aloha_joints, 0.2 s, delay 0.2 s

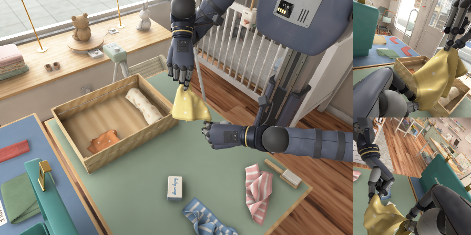R joints 25 22 -21 126 45 -92 -4, 462 -90 1133, 7 8 -99, 65 75 11, 0, tips 14 38 125, 17 51 126, 7 45 63, -10 43 56, -22 42 51. L joints 43 46 -80 104 98 -10 16, 440 0 1022, -26 -80 -54, -93 37 -9, 0, tips 13 -41 125, 18 -49 125, 6 -45 63, -10 -43 56, -22 -42 51. Torso joints 878. Base. Camera 871 329 1604, -46 -51 -72, -76 65 3
[0.742, 0.803, -1.391, 1.812, 1.704, -0.175, 0.284, 0.00, 0.013, -0.041, 0.125, 0.018, -0.049, 0.125, 0.006, -0.045, 0.063, -0.010, -0.043, 0.056, -0.022, -0.042, 0.051, 0.434, 0.386, -0.363, 2.192, 0.790, -1.610, -0.068, 0.00, 0.014, 0.038, 0.125, 0.017, 0.051, 0.126, 0.007, 0.045, 0.063, -0.010, 0.043, 0.056, -0.022, 0.042, 0.051, 0.878, 0.000, 0.000, 0.000]

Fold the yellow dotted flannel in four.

[0.803, 0.830, -1.350, 1.929, 1.037, -0.374, 0.865, 0.00, 0.017, -0.064, 0.115, 0.021, -0.028, 0.115, 0.006, -0.045, 0.063, -0.010, -0.043, 0.056, -0.021, -0.041, 0.051, 0.403, 0.373, -0.357, 2.220, 0.699, -1.623, 0.036, 0.00, 0.017, 0.062, 0.116, 0.021, 0.028, 0.115, 0.007, 0.045, 0.063, -0.010, 0.043, 0.055, -0.021, 0.042, 0.051, 0.878, 0.000, 0.000, 0.001]
